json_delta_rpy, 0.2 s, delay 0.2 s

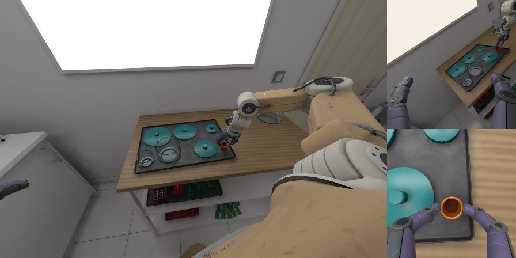R 367 -500 952, 32 -20 -93, -53 -85 0, 36, tips 0 -26 146, 0 27 147. L 378 124 1303, 55 -78 -30, -82 -44 -38, 126, tips 0 75 146, 0 -74 147. Base. Head -38 39. Camera 84 -54 1457, 61 -49 -63, -62 -78 0

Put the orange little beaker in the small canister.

{"right": {"position": {"x": 0.5, "y": 0.0, "z": 2.4}, "grip": 0.15, "thumb": {"thumb_x": 0.0, "thumb_y": 4.9, "thumb_z": -1.7}, "index": {"index_x": 0.0, "index_y": -8.3, "index_z": -2.7}}}
